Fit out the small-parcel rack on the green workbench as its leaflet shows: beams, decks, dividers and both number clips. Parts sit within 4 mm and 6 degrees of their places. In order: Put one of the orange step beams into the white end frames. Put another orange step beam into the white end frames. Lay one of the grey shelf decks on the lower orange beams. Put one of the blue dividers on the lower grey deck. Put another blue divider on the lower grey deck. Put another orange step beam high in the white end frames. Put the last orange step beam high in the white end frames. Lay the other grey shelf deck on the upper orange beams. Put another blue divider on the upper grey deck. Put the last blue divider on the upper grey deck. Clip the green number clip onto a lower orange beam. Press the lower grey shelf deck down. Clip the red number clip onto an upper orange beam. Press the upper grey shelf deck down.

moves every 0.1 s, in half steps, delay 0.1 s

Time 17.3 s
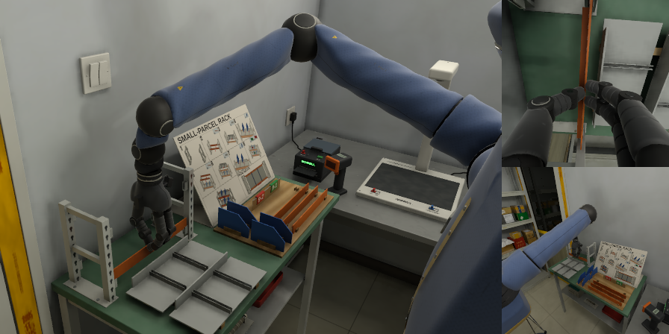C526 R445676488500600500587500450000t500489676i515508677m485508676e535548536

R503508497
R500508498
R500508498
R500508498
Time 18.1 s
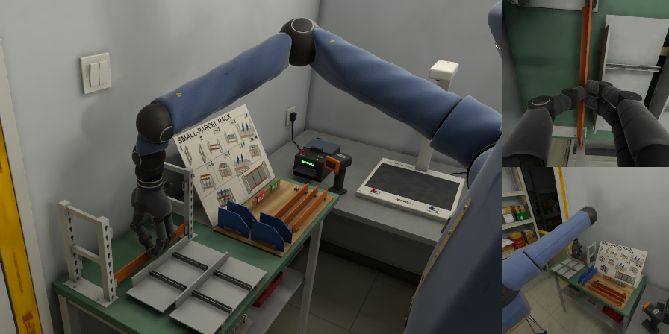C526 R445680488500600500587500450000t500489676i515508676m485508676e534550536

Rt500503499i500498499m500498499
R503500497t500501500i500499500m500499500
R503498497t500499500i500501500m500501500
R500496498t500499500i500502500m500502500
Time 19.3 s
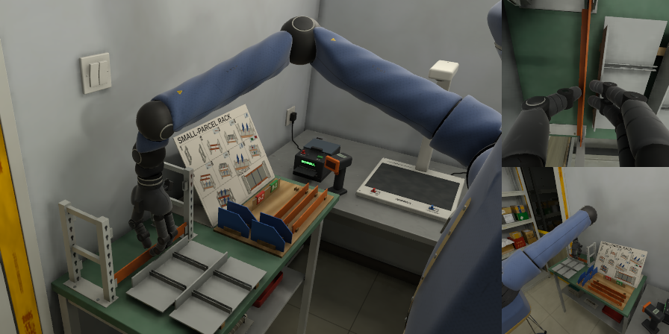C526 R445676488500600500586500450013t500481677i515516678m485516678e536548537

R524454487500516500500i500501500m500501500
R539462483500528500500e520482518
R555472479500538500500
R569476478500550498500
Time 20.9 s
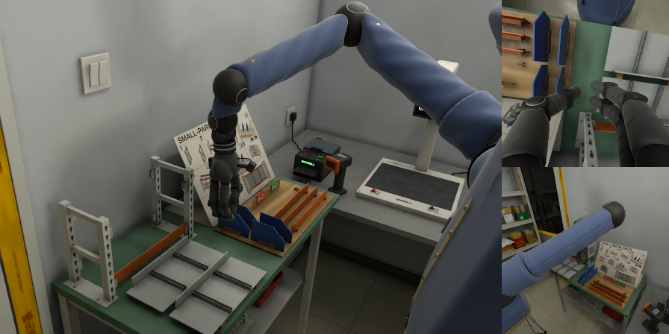C526 R497665517512599493447500415014t500481677i515517678m485517678e577543573

R559506569505560487500e552488524
R557502568507560487500e553498526
R559502569506560485500e554514532
R559504569506560485500e553524534
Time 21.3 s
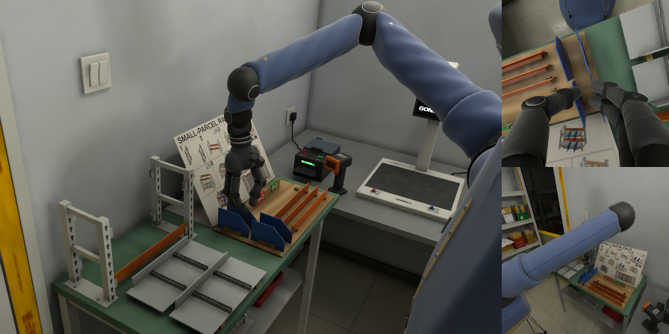C526 R508667531517598490418508443014t500481677i515517678m485517678e587542578

R556506570508560485500e551516527
R557506568510560484500e544490513
R557504568510560484500e541488510
R557502566512558485500
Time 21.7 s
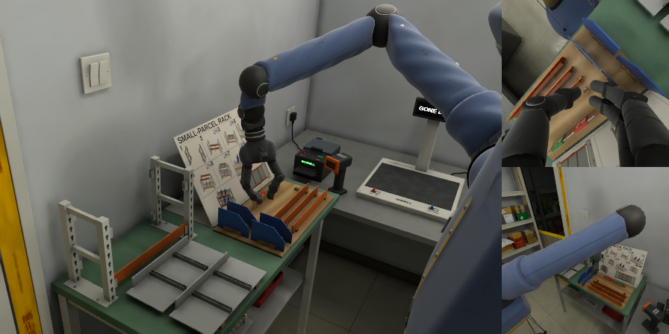C526 R522668548522596486403521492014t500481677i515517678m485517678e602542584

R559506569512558485500
R558512571513556483500e540524521
R554520570511552482500e530526518
R546534561510540486500e523530516
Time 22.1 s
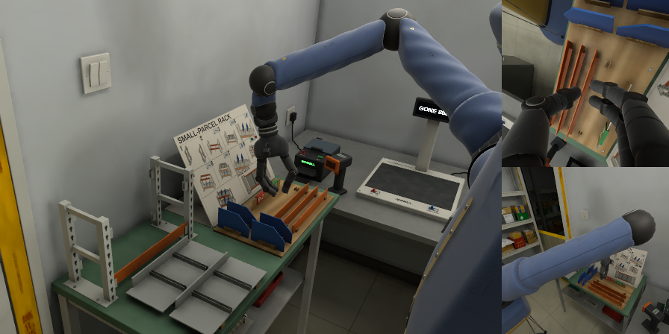C526 R534671562527595484409531529014t500481677i515517678m485517678e610546588

R539548549509528490500e515532514
R527544534505516495500e508528510
R514532518
R505516505
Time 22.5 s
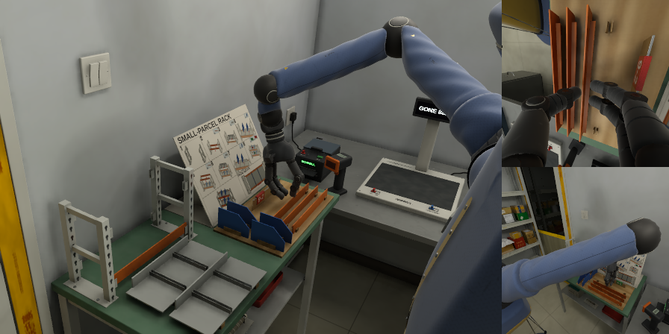C526 R541681572530594482419535547014t500481677i515517678m485517678e615553591

hold
R500496498502500500500
hold
Rt500489500i500489497m500489497
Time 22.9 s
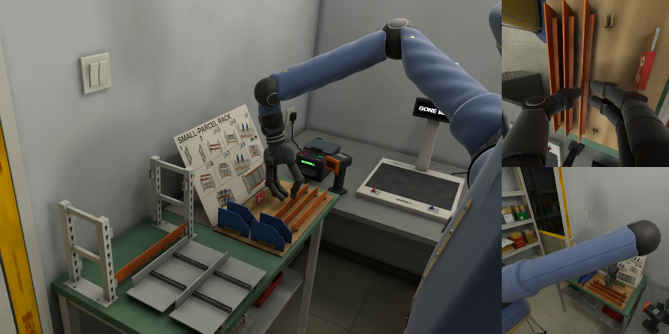C526 R541682573529594483419534547014t500481677i515517678m485517678e615553591

Rt500485500i500482493m500482493
Ri500483492m500483492
Ri500489494m500489494
R501496496i500494495m500494495
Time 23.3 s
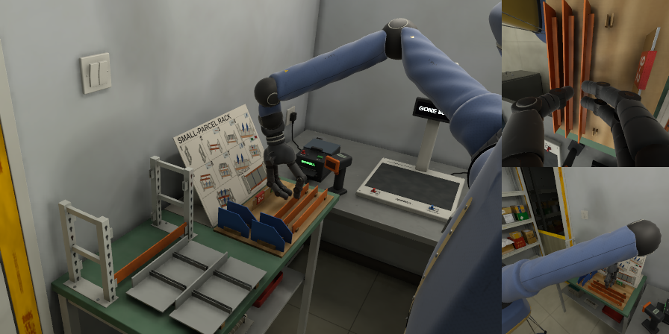C526 R541682573529594483419534547011t500467677i515501671m485501671e615553591

hold
hold
Ri500499499m500499499
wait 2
R500508498
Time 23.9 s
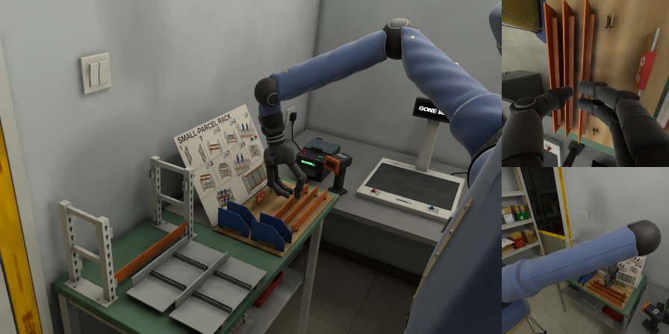C526 R541682573529594483419534547008t500466677i515497667m485496667e615553591

R501520496
R501524496
R500520498
R502512499
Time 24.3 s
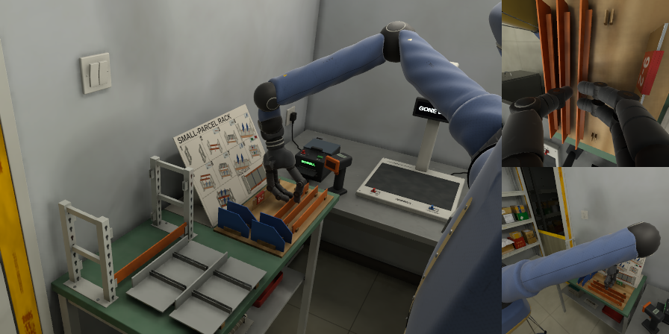C526 R541687573530594483419534547008t500466677i515496667m485496667e614556592

R503504497
R503500495
R503498495
hold
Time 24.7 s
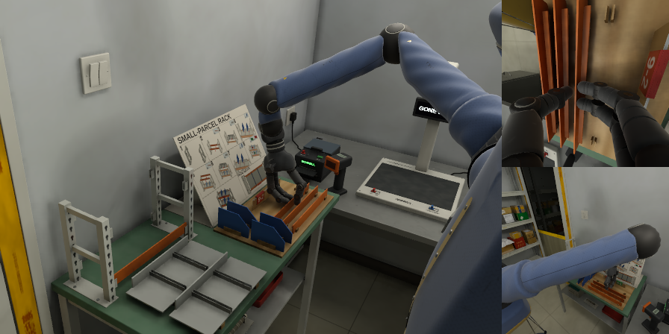C526 R542688572529594483419534547007t500466677i515496667m485496667e614557592

hold
Rt500511500m500499500
Rt500513502
Rt500513501
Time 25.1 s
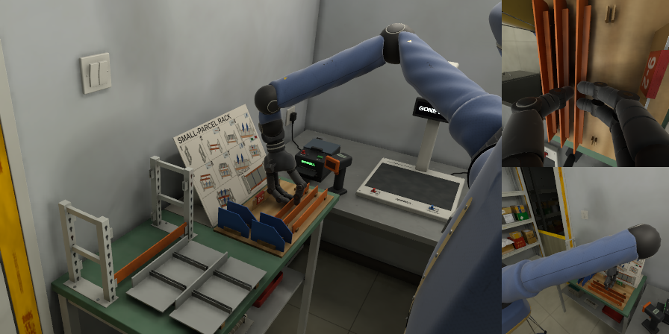C526 R542688572530594483419534547001t500472678i515496667m485496667e614556592

Rt500513501
Rt500515499
Rt500518497i500499500m500499499
Rt500523492m500498498
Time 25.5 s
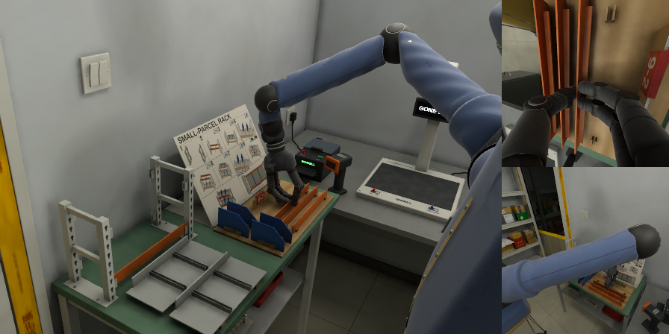C526 R542688572530594483419534547000t500480681i515498668m485498668e614556592

Rt500527488i500496498m500496497
R500500498t500527488i500494497m500494496
Rt500527487i500491495m500491495
hold
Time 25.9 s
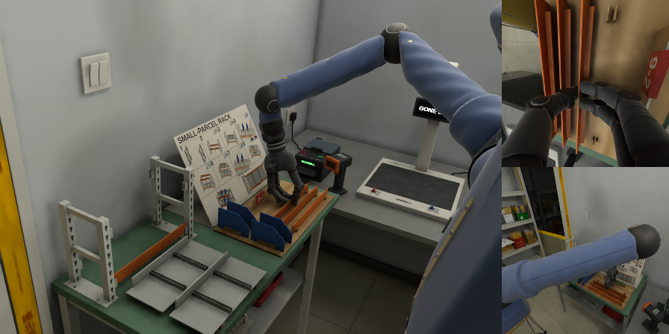C526 R542688572530594482419535547000t500482680i515499668m485499668e614556592

hold
R500482498
R499462498
R498432491503500505500t500508495i500495498m500495499e520466495
R498410483506498508500t500512493i500492497m500492498e533454494
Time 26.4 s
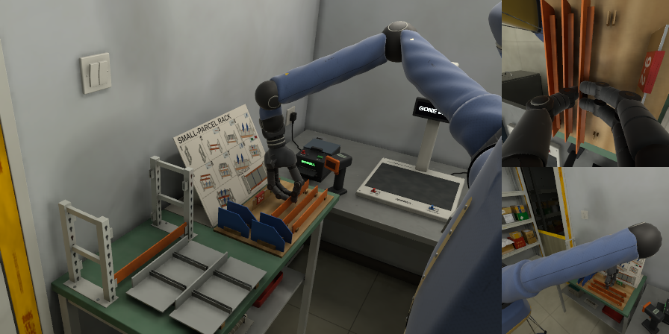C526 R542683572529594483419534547000t500482680i515500668m485500668e615555592

R495402472506492510500t500514492i500489495m500489497e531454491
R488414460505482512500t500520490i500488494m500488496e516456487
R479444445504468509500t500526487i500487493m500488494e486442476
R474474433502456507500m500488493e458442469
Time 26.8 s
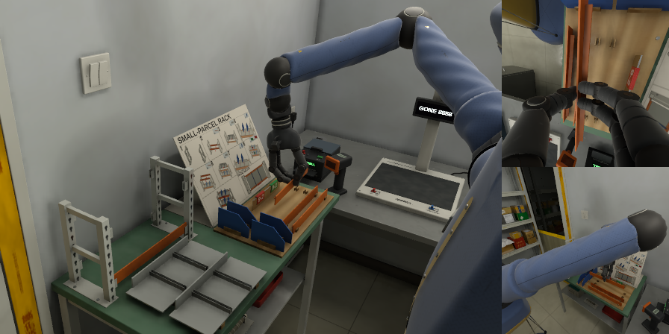C526 R539664564522597491410524536000t500479679i515497668m485497669e620540588

R468490422501446504500e444458469
R466494413501438504500e435472471
R467496411501436504500e430474468
R467496411501438502500e423474462
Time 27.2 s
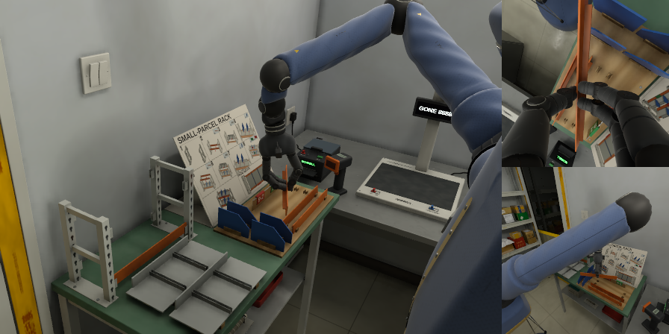C526 R532663547520598502402520494000t500479679i515497668m485497669e606532581

R467496411500438500500e420476457
R465496411500436498500e417478452
R465498411503438497500e414478447
R461498410503438497500e410478440
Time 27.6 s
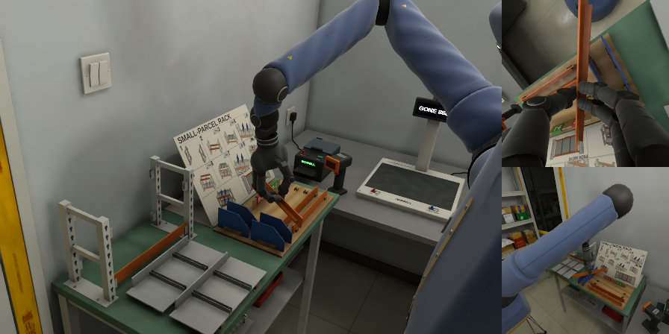C526 R524663528518597513416522450000t500479679i515497668m485497669e587525569

R455498408501438496500e413482437
R449500411499440496500e415486435
R438502410499440498500e418492434
R430502412498440501500e426494436
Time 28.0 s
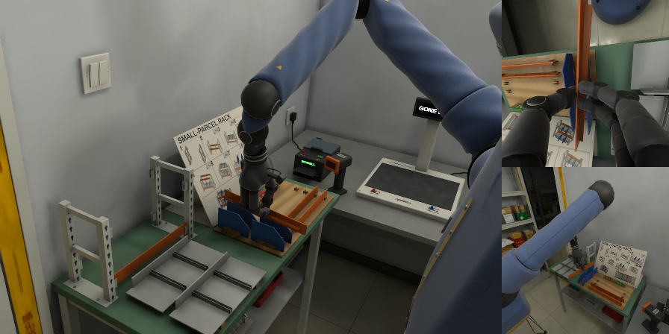C526 R514663511515597520444525421000t500479679i515497668m485497669e572522558

R426504411498440501500
R421502412498438501500e433516446
R417504411500438502500
R417504413501440502500
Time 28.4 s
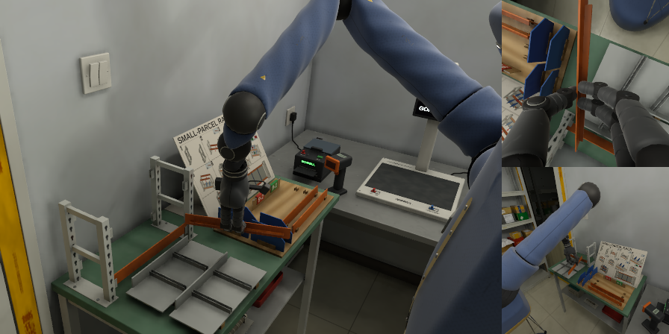C526 R497665493505597523486523404000t500479679i515497668m485497669e556521543

R412504416501438502500e440504427
R407504429503440503500e447504431
R401506460503448503500e459510448
R398508495501458502500e472516472
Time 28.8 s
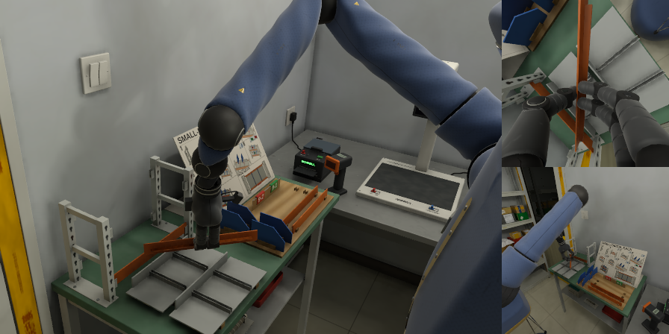C526 R477666476494597524529525408000t500479679i515497668m485497669e542522526

R396506527500468502500e482520491
R398506544499478504500e484526500
R400506551501486504500e483530502
R406506552501490504500e481530495
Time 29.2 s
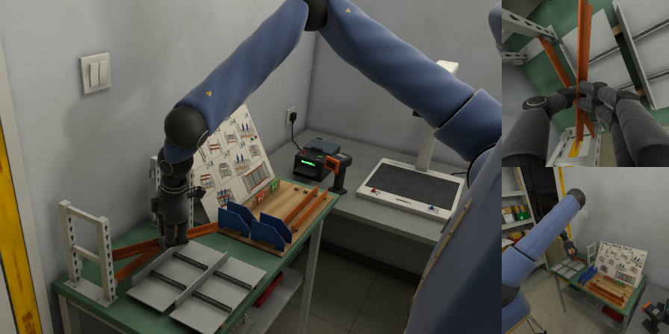C526 R454669482488597522549525416000t500479679i515497668m485497669e537526521

R411504550501492502500e479530493
R417504549501492502500e479534495
R433504543500486502500e485538511
R451506537500478502500e493536521
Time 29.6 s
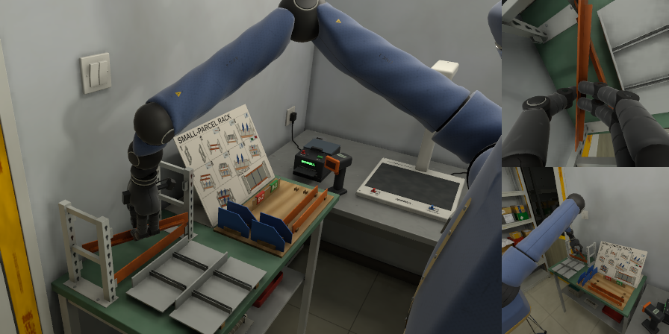C526 R435671492487597521555525420000t500479679i515497668m485497669e532532519

R467508531501474504500e500534531
R478506523501472504500e503534536
R483504518500472502500e503528530
R484504514500476502500
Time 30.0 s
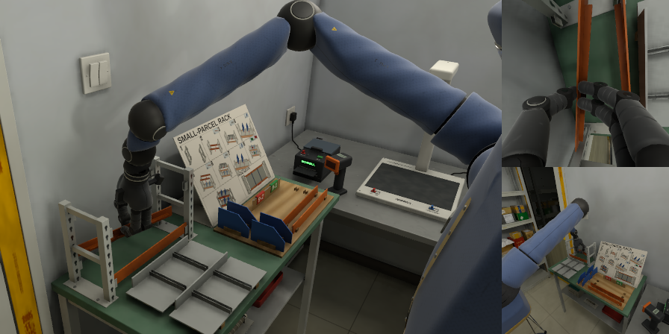C526 R428673498482597517572525435000t500479679i515497668m485497669e532539526

R486502505501486502500
R489498493502494500500
R495496488
hold
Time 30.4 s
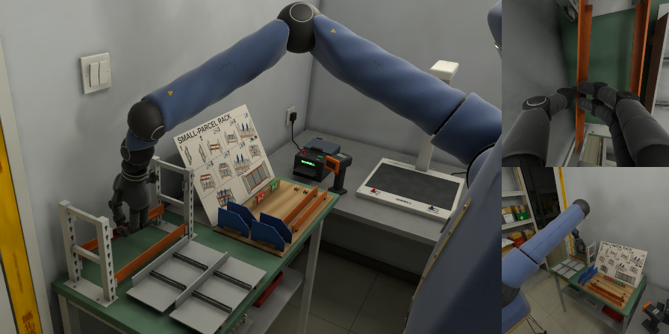C526 R425674499480597517576526440000t500479679i515497668m485497669e532540525

hold
hold
R497498495500496502500
R496498499499492504500
R497498503499490504500
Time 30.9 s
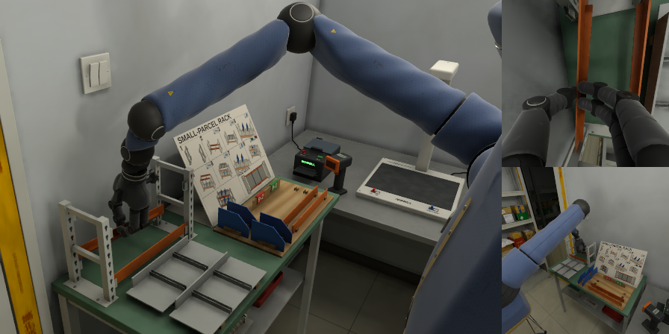C526 R425674500479596516577526441000t500479679i515497668m485497669e532540527

R497498505500490502500t500512497i500499499m500499498
R495498505501490502500t500520494i500498498m500499496
R493498504501490502500t500522493i500497497m500500496
R493498504500490500500t500524490i500494496m500497495
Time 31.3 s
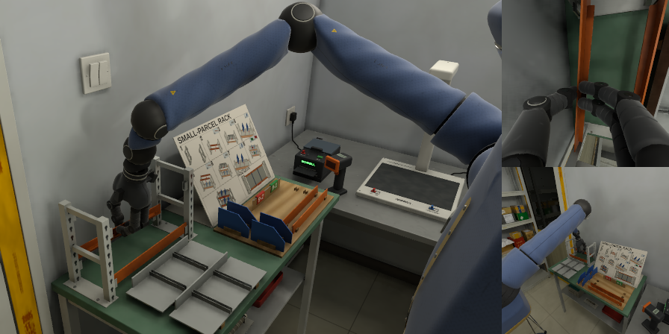C526 R424675501476596515580528447000t500481679i515500668m485499668e533540528

R493500504500490500500t500527487i500489494m500492495e498524514
R496502501t500527487i500487494m500488495e497534520
R498506500e498530516
R500506500t500506497i500493498m500493499
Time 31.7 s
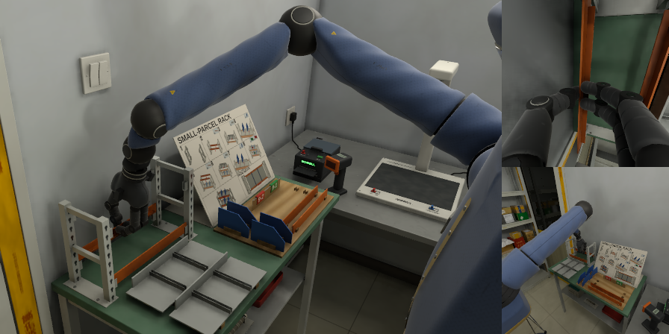C526 R422676502476596513583528451000t500483679i515501669m485501668e533544531

R500506498t500510495i500489497m500490499
R500504498t500515492i500488496
R498508500t500521490i500488495m500490498
R500510500t500527488i500487493m500489495
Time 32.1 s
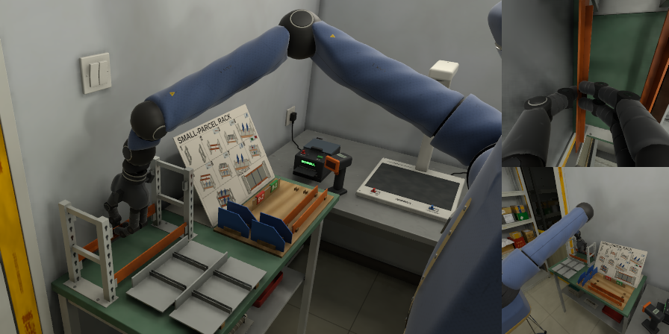C526 R422677502475596513583528451000t500479679i515497669m485497669e533545531

R502512499t500527487i500487491m500488492
R502506499
R503504497
R501506496
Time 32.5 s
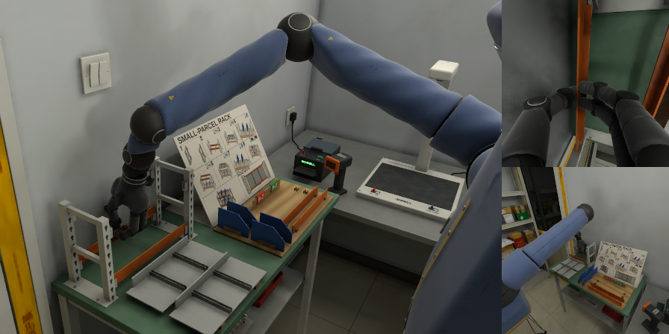C526 R422680503476596513583528451000t500480679i515497668m485498669e533547532

R501508496
R503510497
R503508497
R503506497
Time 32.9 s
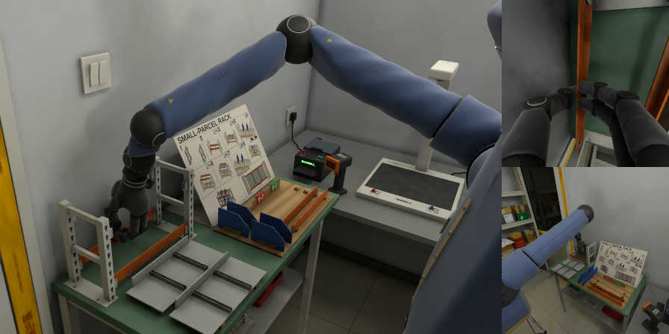C526 R422682503476596513583528451000t500480679i515497668m485497669e532549532

hold
hold
R501500496t500505499i500499499m500499499
R501498496t500501500i500499500m500499500
R501496496t500499500i500501500m500501500
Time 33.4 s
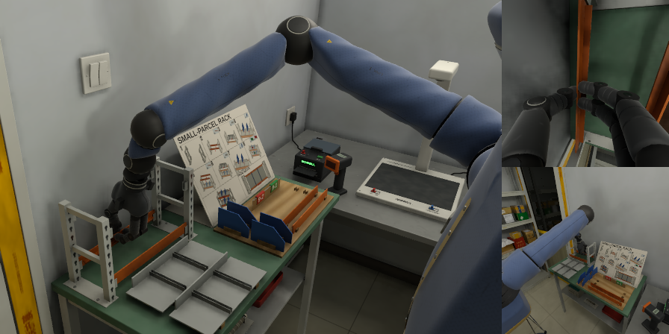C526 R422682503475596513583528451000t500479679i515497668m485498669e532549532

R500494498t500498499i500503500m500503500
R500492498t500497499i500504500m500504500
Rt500495499i500512504m500512504
Rt500497499i500516507m500516507
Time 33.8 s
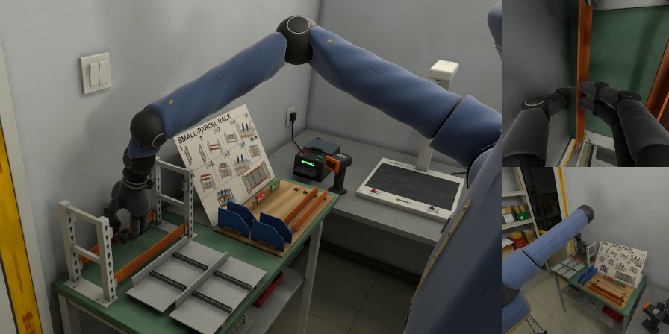C526 R422681503476596513583528451003t500475679i515501668m485501669e532548532

Rt500500499i500516508m500516507
Rt500502499i500515507m500516507
Rt500502499m500511504
Rt500502499
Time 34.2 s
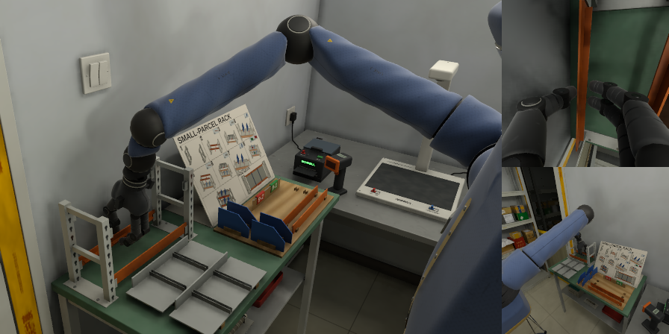C526 R422682503476596513583528451022t500474677i515519677m485519677e532548532

Rm500502500
R501488496t500493500i500509500m500508500
R503472495t500484500i500517500m500516500
R513456489499500496500t500477500i500524500m500523500
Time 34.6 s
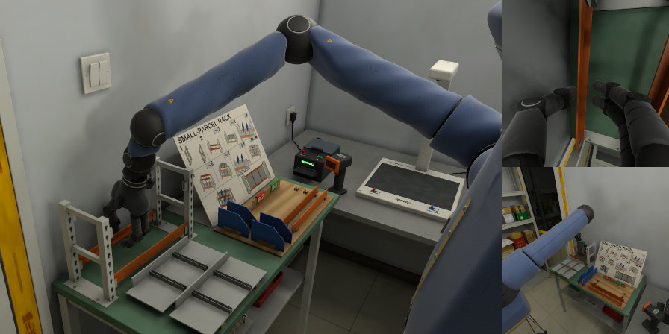C526 R422680502476596513583528451031t500472677i515526678m485526678e533547532

R528444478494500490500t500474500i500527500m500526500
R550440467491504485500t500474500i500528500m500528500e515466500
R572442459488512481500t500476500i500525500m500525500e518464503
R589452450486526482500e521476516
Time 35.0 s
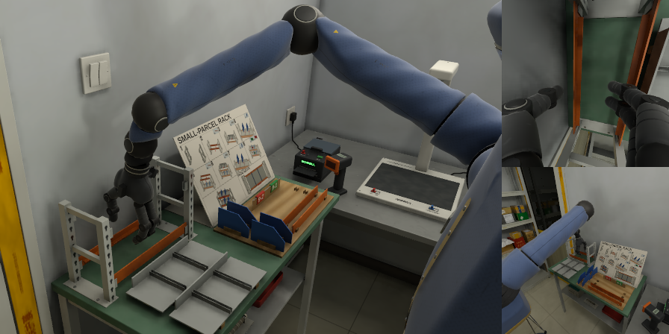C526 R430669497483598509583519448094t500441677i515558679m485557679e537538533

R602468448486542484500t500492499e525494531
R604484450487552486500e524508537
R594492454489558487500e516518533
R576498460491562487500e510522527
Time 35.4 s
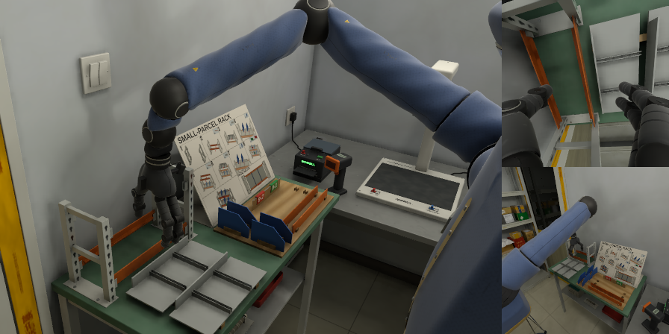C526 R449663488493600503568507427117t500430677i515569678m485569678e542537539

R554504466494562490500
R533510475495562495500m500501500
R517514484497562497500
R505516489499562498500
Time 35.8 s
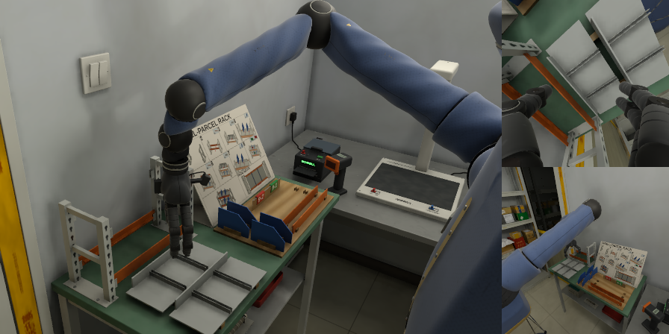C526 R462664481499600500527501404117t500429676i515569678m485569678e544541544

R502516490499562498500e488534505
R501518488498560500500e490534506
R501522490498558500500e494516500
R502532492500550500500e492504492
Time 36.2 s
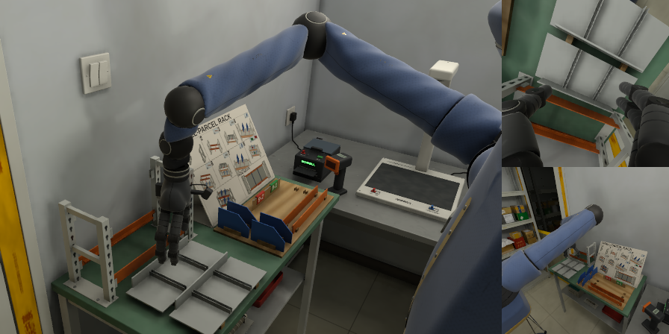C526 R462669479500600499475499403118t500429676i515569678m485569678e542549546

R502540492500540500500e489518495
R501544494500526500500e489536503
R500540498500512502500e490536506
R500526498500504502500e495524505
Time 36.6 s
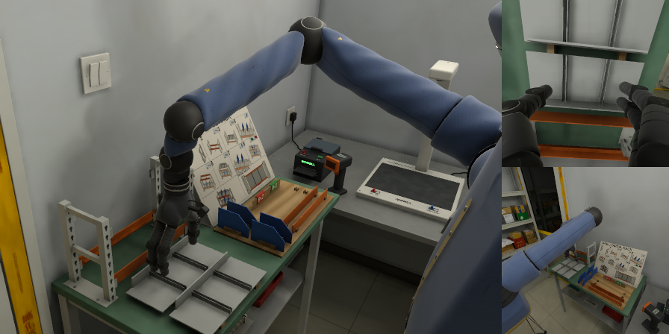C526 R463677478500600499452499412118t500429676i515569678m485569678e540552545

R501510496
R501500496
R500496498500500500500
R500498498
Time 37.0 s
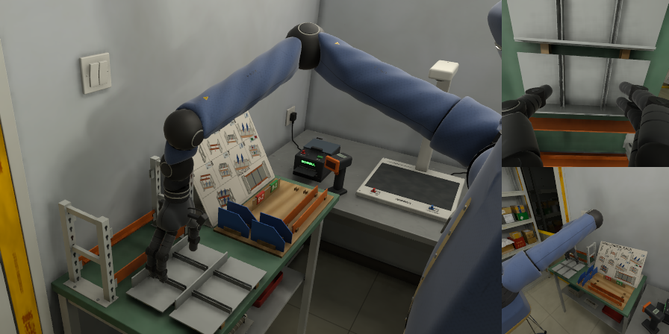C526 R463680478499600499450499413118t500429676i515569678m485569678e540554545

hold
hold
hold
R502510499
R502522499
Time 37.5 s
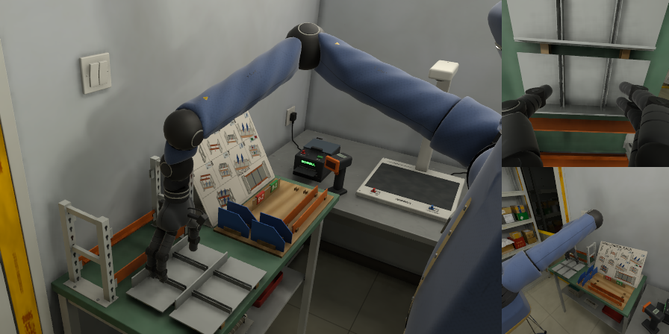C526 R462681478499600499450498413118t500429676i515569678m485569678e539555546

R502526499
R503522497
R503514497
hold
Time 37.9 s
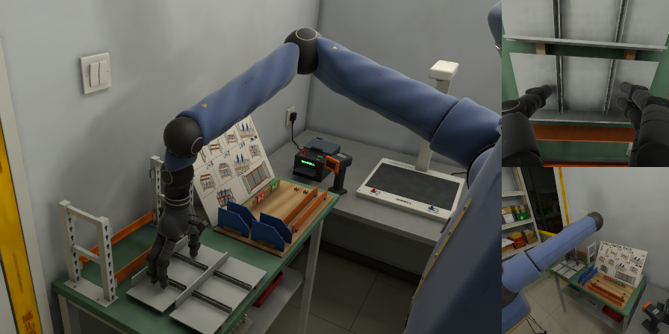C526 R463686478500600499450499413118t500429676i515569678m485569678e539559546

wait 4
R500500500
Rt500499501
hold
hold
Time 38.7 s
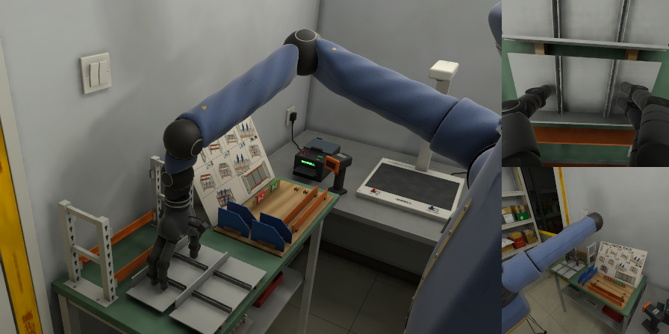C526 R463686478500600499450499413118t500429677i515569678m485569678e538559546

Rt500509500i500493500m500492500
Rt500512500i500489500m500489500
Ri500489500m500489500
Rt500509500i500489500m500490500
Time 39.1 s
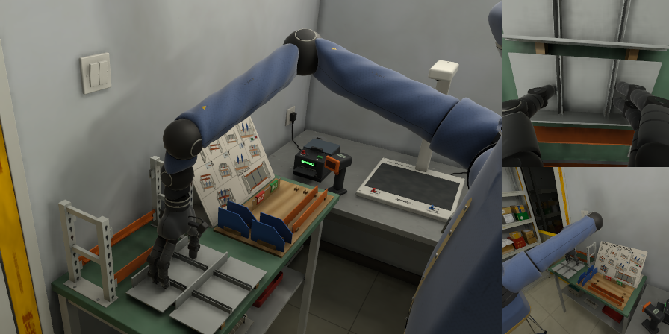C526 R463686478500600499450499413102t500436677i515561678m485560678e538558545

Ri500501500m500501500
Rt500500501i500500499m500500499
Rt500505501i500492500m500492500
Rt500516500i500482500m500482500
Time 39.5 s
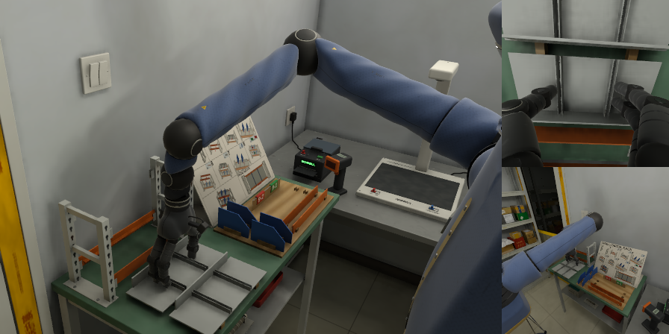C526 R463686478500600499450499413099t500438677i515559678m485559678e538558545

Rt500526498i500476499m500476499
Rt500527498i500479499m500479499
Rt500531496i500475497m500475497
hold
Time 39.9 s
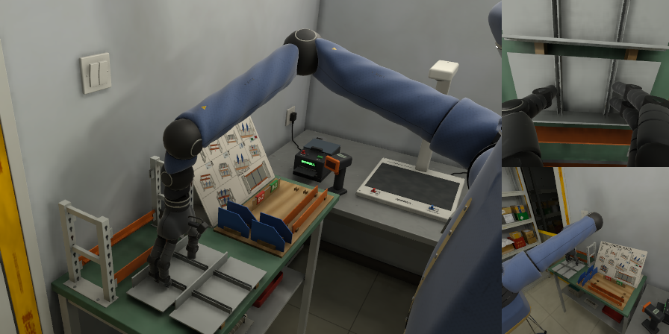C526 R463686478500600499450499413095t500439677i515557678m485557678e538559546

hold
Rt500530497
R502502499
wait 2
Rt500529498i500477498m500477498
R500492498
R500474498
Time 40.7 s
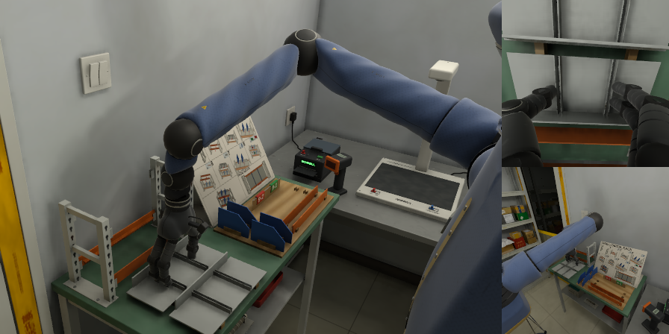C526 R463686478499600499450499413095t500439677i515556678m485556678e539559546

R500450498503500505500e512466501
R501428496507500512500e518450501
R491430502509500515500e516456500
R469450515506500510500e507472496
